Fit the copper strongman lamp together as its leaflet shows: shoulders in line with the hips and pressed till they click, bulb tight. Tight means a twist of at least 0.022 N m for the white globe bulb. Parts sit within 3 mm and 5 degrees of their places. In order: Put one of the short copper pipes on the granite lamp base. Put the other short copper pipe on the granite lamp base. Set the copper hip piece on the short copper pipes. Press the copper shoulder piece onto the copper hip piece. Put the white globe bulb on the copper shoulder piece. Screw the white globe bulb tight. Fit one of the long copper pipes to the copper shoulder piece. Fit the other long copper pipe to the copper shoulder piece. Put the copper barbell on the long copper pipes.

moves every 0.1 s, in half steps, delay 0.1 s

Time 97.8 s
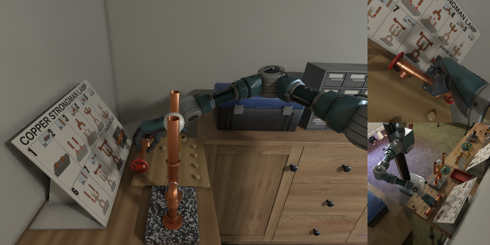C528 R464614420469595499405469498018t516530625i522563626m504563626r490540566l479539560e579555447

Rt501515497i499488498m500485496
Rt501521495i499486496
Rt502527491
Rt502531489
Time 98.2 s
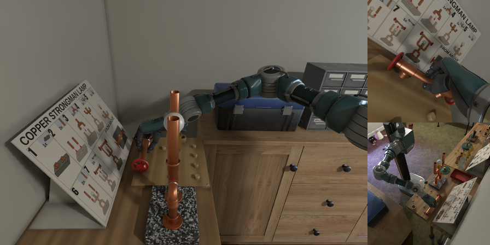C528 R464615420469595499405469498013t516530626i521559627m503558627r490540566l479539560e579556447

Rt502531488
hold
hold
hold
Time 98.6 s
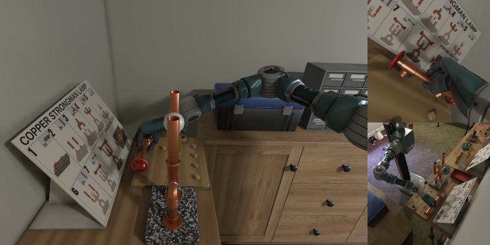C528 R464615420469595499405469498011t516534625i522561627m503560628r490540566l479539560e579556447

hold
R503494497t496485504
R503492497t495475505
Rt494469504m500496498
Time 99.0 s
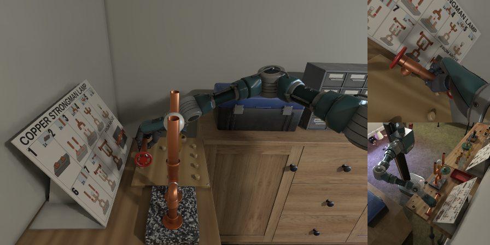C528 R465614420469595499405469498000t515544622i521556626m504551624r490540566l479539560e579556447

Rt497479501
Rt501498500m500498499
Rt505522498
R501496497
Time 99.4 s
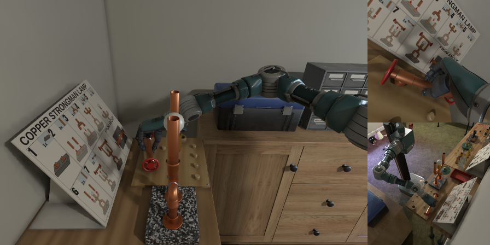C528 R465614420469595499405469498018t510515626i521548623m504549623r490540566l479539560e580555447

R501484497t506528496e499488498
R501470497t509538489
R503464497t511546482
R503468497t511546479
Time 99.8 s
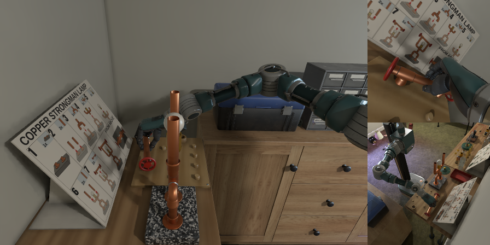C528 R464612420469595499405469497011t512528626i521554625m503555626r490540566l479539560e580554447

R504480499t508535478m500497499
Rt504524485i499488496m500498499
hold
hold
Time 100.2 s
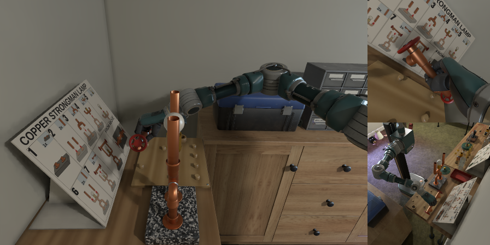C528 R464608420469595499405469498000t520554618i522561627m503550624r490540566l479539560e580553447

Rt492467509
Rt490459509
R503498497t489455505
R503500497t492468498
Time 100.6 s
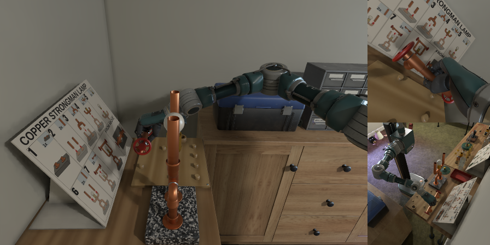C528 R464608420469595499405469498005t514530626i521550624m503549624r490540566l479539560e580553447

Rt498497499
R504504499t504525500
Rt508540498
Rt509542493
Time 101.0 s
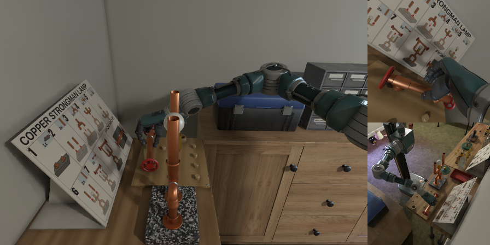C528 R465608420469595499405469498022t509511626i521547622m503548623r490540566l479539560e580553447

Rt506519496i500513503m499507501
Rt499475498i500510501m499511499
R502504499t496458500i500510501m500511499
Rt495460499i500512501m501511499
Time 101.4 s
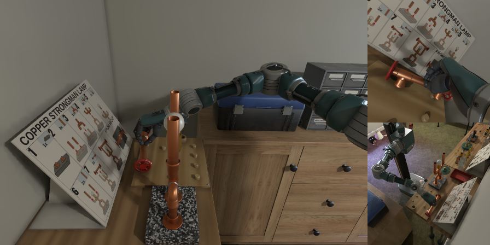C528 R465608420469595499405469497009t515534624i521556624m502560626r490540566l479539560e580553447

Rt498481498i500514501m501511498
Rt499497499i500514501m501513499
Rt500503500i500514500m501510500
Rt500505500m501505501
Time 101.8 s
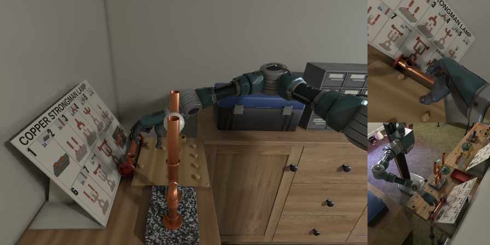C528 R465608420469595499405469498062t510496623i521571625m503575624r490540566l479539560e580553447

Rt501504501
Rt501503500
hold
Rt500502500
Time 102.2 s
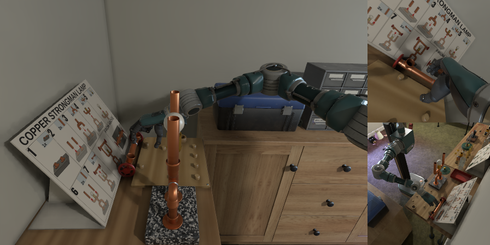C528 R465608420469595499405469498062t511503624i521580625m504580625r490540566l479539560e580553447

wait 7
R492502496499500498500t504506500i503496500m503495500
R482504495501498496500t504512500
R475506495500498494500t503514500i502496500m502495500
R477504495501498496500t501507501i501499500m500499500
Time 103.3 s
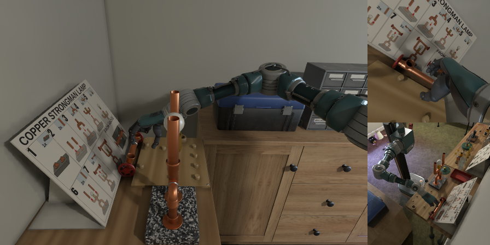C528 R463609420471596499404471497053t514508624i523578625m506577625r490540566l479539560e578553446

R478504497501500496500t501512499i500493499m500493498r500500499l500500499
R479504494501500496500t500501500i500498500m500498500r500500501
R479506494501500496500t500503500r500500501
R482504495501498496500t501518496i499492499m500493498r500500499l501500499
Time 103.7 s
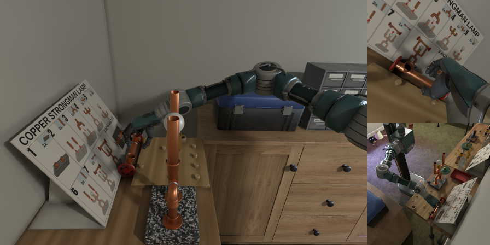C528 R457610419475597499403475496037t515520624i524573625m506572625r490540566l478539559e571552442

R489500497t500501500i500500501m500501500r499500500l500500501
Rr499500500l500500501
R503498497i501504501r500500501l500500501
hold
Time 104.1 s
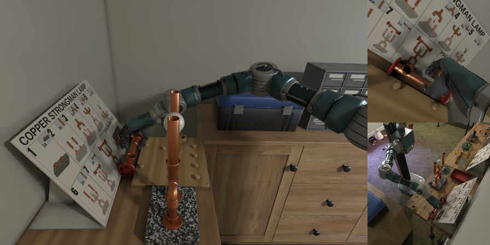C528 R455611419477597499403477496032t515525624i523572626m506571625r490540566l478539560e569551440

hold
R501512497t500501500i500498499m500499500
R499526498503500501500t501510499i499494499m500496499r500500499l500500499
R497532499t500502500i500497500m500499500l501500500e487508492
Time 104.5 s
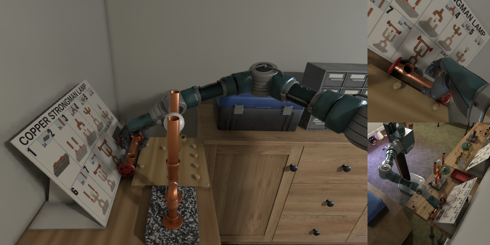C528 R455613419477597499403476496036t515521624i524572625m506572625r490540566l478539560e569552440

R497526497t500505500i500497500m500498500e484506490
R499516498t501517496i499492498m500491498r500500498l500501498e489504493
Rt500501500i500499500m500499500r500500501l500501500
Rt500495501i500503501m500501501r500500501l500500501
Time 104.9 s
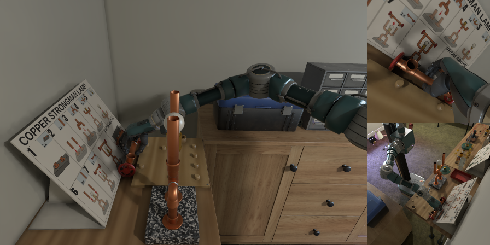C528 R454618419476597500403476495019t516532623i523565624m506566624r490540565l479540558e567553439

Rt499491502
hold
Rt501504500i497492500m498492500
hold
